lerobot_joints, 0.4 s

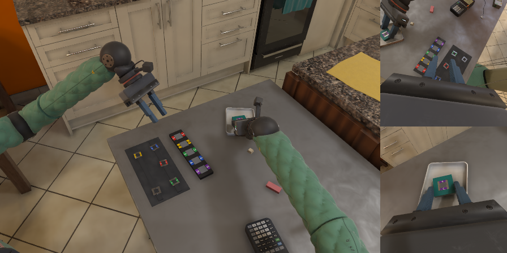R joints 66 63 -77 102 -106 32 5, 885 -331 822, 64 47 -61, 58 -81 -1, 49. L joints 56 19 -45 112 -94 88 -26, 649 -124 984, -15 -68 -72, -97 25 -3, 29. Torso joints 566. Camera 110 -482 1600, 63 29 -72, 41 -91 -1
{"right_j1.pos": 66.4, "right_j2.pos": 62.6, "right_j3.pos": -76.5, "right_j4.pos": 101.8, "right_j5.pos": -106.2, "right_j6.pos": 31.9, "right_j7.pos": 5.2, "right_grip.pos": 45, "left_j1.pos": 55.6, "left_j2.pos": 18.9, "left_j3.pos": -45.5, "left_j4.pos": 112.5, "left_j5.pos": -93.7, "left_j6.pos": 88.2, "left_j7.pos": -26.4, "left_grip.pos": 26, "t1.pos": 566.0}

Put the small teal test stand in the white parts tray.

{"right_j1.pos": 66.4, "right_j2.pos": 62.6, "right_j3.pos": -76.5, "right_j4.pos": 101.7, "right_j5.pos": -106.1, "right_j6.pos": 31.9, "right_j7.pos": 5.1, "right_grip.pos": 59, "left_j1.pos": 55.6, "left_j2.pos": 18.9, "left_j3.pos": -45.5, "left_j4.pos": 112.5, "left_j5.pos": -93.7, "left_j6.pos": 88.2, "left_j7.pos": -26.4, "left_grip.pos": 26, "t1.pos": 566.0}
